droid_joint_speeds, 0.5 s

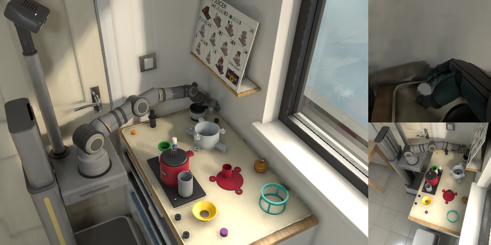R joints -21 75 -17 32 -6 34 76, 749 170 27, 29 38 -88, 77 -63 -3, 35, tips 13 15 105, 17 63 105, 3 63 105. Torso joints 494. Base. Camera -82 -1178 1177, 35 70 -62, 90 -45 0

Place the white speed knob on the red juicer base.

[0.00, 0.01, 0.00, 0.01, 0.00, -0.01, 0.01, 0.91, 0.000, 0.030, 0.000, 0.000, -0.031, 0.001, 0.000, -0.028, 0.000, 0.000, 0.000, 0.000, 0.000]
